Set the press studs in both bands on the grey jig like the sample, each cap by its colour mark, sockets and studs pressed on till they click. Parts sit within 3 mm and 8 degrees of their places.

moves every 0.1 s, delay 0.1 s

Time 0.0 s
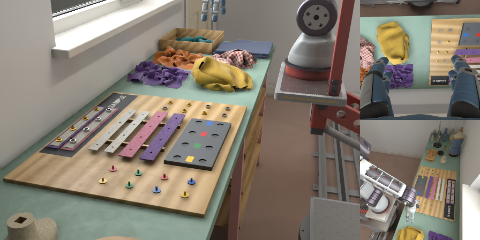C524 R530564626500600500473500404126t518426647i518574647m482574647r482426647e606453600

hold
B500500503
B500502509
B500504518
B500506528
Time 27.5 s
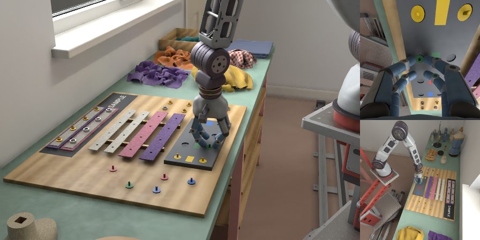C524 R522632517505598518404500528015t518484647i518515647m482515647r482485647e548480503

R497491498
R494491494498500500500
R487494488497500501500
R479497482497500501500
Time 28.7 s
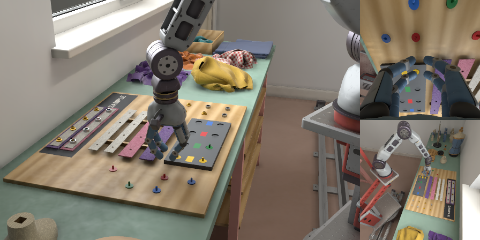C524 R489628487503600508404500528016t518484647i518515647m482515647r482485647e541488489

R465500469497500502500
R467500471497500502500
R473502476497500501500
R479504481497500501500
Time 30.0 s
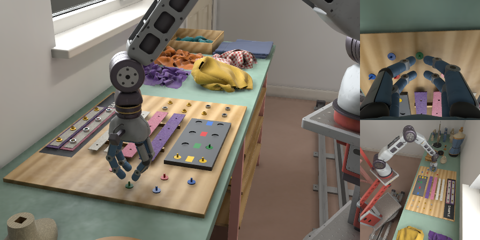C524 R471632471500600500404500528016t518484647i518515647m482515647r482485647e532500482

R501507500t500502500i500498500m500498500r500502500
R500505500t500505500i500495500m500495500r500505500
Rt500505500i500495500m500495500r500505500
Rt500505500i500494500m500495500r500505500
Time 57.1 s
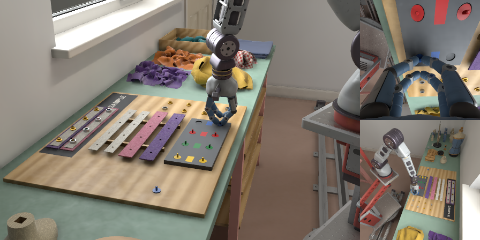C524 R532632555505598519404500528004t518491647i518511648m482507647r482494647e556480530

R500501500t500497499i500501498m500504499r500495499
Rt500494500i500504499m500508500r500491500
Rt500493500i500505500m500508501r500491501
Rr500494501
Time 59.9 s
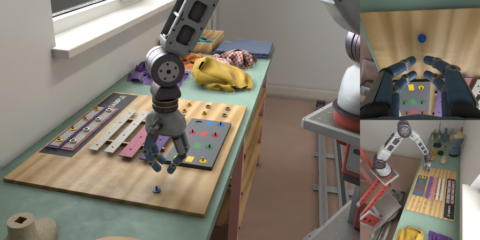C524 R490628470501600503404500528015t518485646i518515647m482515647r482485647e542488481

R491505483497500501500
R496507492
R498505498
R500502500499500500500
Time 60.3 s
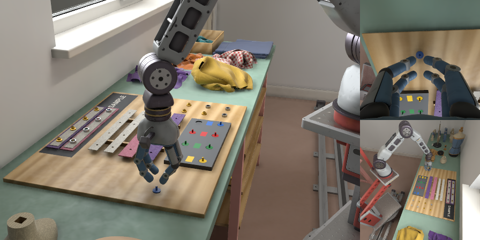C524 R488631466500600501404500528015t518485646i518515647m482515647r482485647e540490479

hold
hold
R500507500
R500513500
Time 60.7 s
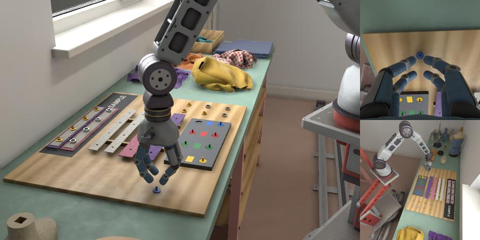C524 R488633466500600500404500528015t518485646i518515647m482515647r482485647e540491479

R500512500
R500507501t500501500i500498500m500498500r500502500
R500504500t500504500i500495500m500495500r500506500
R500502500t500504500
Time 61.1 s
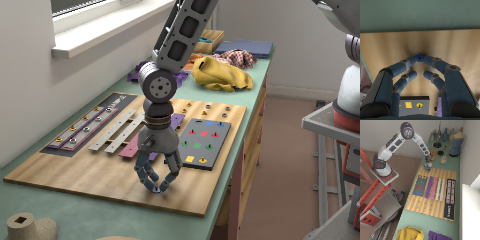C524 R488635466500600500404500528012t518486646i518514647m482514647r482487647e538494479

Rt500504500i500495500m500494500r500506500
Rt500504500i500495500m500494500r500506500
Rt500504500i500495500m500494500r500506500
Rt500501500i500499500m500497500r500502500
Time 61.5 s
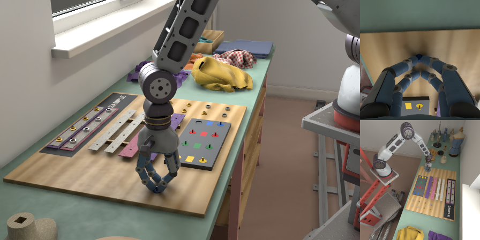C524 R488635466500600500404500528004t518490647i518510648m482507647r482493648e538494479

Rt500503498i500494497m500495497r500505497
hold
Rt500505498i500492497m500494497r500507497
Rr500506498
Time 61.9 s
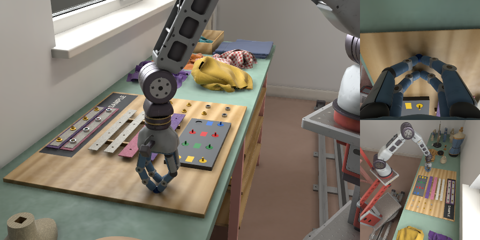C524 R488635466500600500404500528004t518490647i518510647m482507646r482494647e538494479

hold
R500498500
R500494500
R500488500501500500500
R501484502
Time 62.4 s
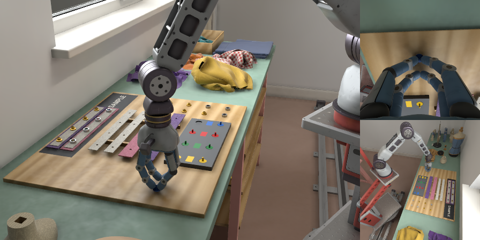C524 R488632466500600501404500528004t518490647i518510647m482507646r482494647e539492479

R503482510502500499500
R506483521502500499500
R510489533502500499500
R513496543502500499500
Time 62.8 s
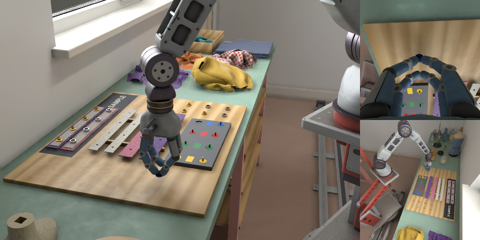C524 R491626478501600504404500528004t518490647i518510647m482507646r482494647e543486484

R513499547502500500500
R514500548503500500500
R515500547503500499500
R514500547
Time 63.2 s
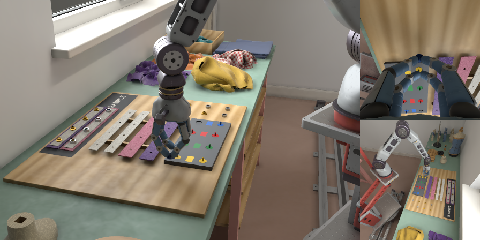C524 R497626496502600507404500528004t518490647i518510647m482507646r482494647e545483495

R514500548502500499500
R514500547503500499500
R514500547
R514500547502500500500
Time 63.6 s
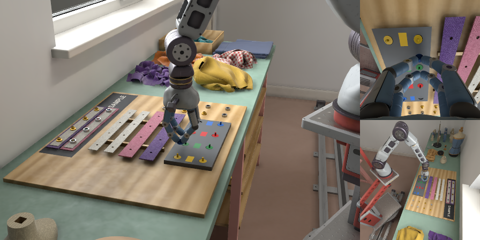C524 R504626520503600509404500528004t518490647i518510647m482507646r482494647e548481506

R514500547503500499500
R514500547503500499500
R514500547503500499500
R514499547
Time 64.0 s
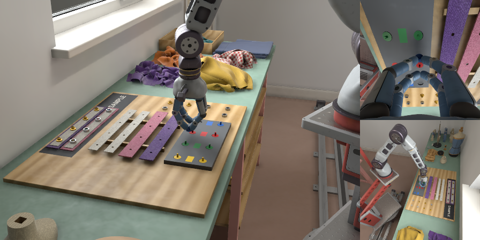C524 R510626541504599513404500528004t518490647i518510647m482507646r482494647e551481518

R513500545502500499500
R512500543503500499500
R511503536
R508505527503500500500
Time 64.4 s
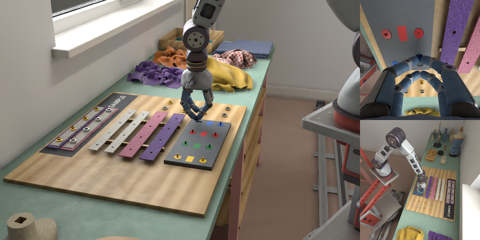C524 R515626557504599515404500528004t518490647i518510647m482507646r482494647e554482528

R504508515
R502508506502500499500
R501505501
R500502500501500500500
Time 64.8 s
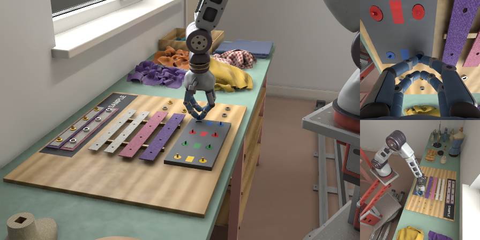C524 R516629561505598518404500528004t518490647i518510647m482507646r482494647e552484531

hold
hold
R499502499
R499505500
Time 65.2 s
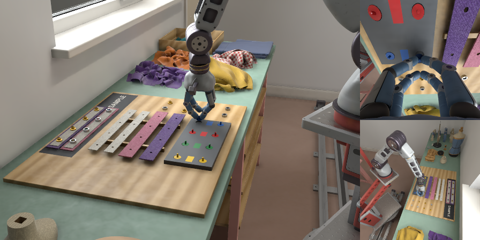C524 R516630561505598518404500528004t518490647i518510647m482507646r482494647e552484531

R499506500
R500504500
R500502498
R499501497
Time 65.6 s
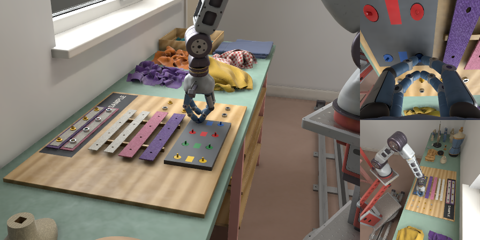C524 R516632560505598518404500528004t518490647i518510647m482507646r482494647e551485531

R499501498t500502499i500496498m500498499r500502499
R500501500t500498500i500501499m500504500r500495500
Rt500494500i500507500m500508500r500491500
Rt500494500i500507500m500508500r500491500
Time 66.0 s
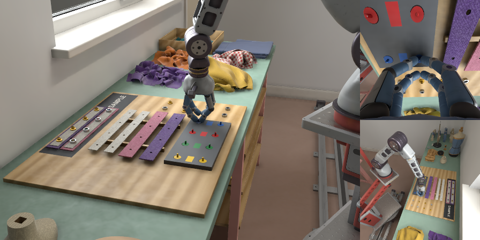C524 R516632560505598518404500528009t518487646i518512646m482511646r482489647e550486531

Rt500496500
hold
hold
R500497500
R500494500499500500500t500498500i500502500m500502500r500498500
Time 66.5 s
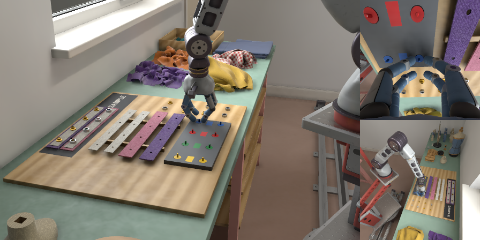C524 R516632560505598518404500528016t518484646i518516647m482515647r482485647e551485531

R501494502495500501500t500495500i500505500m500506500r500495500
R502497504491500503500t500492500i500509500m500509500r500491500
R502498505488500503500t500491500i500510500m500510500r500490500
R502498504488500503500
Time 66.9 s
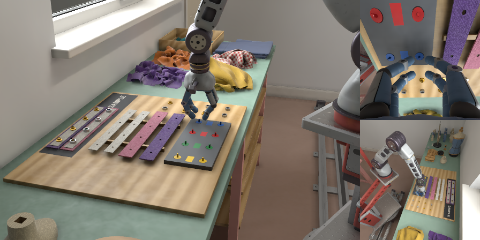C524 R516630561502600507404500528031t518477647i518523647m482523647r482477647e554484535

R500499502493500503500
hold
hold
hold
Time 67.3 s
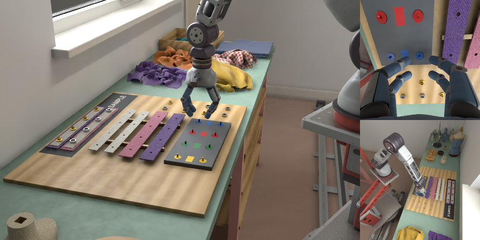C524 R516629561499600500404499528038t518473647i518527647m482527647r482473647e556484537

R498497497
R493493493
R486494485
R479497478
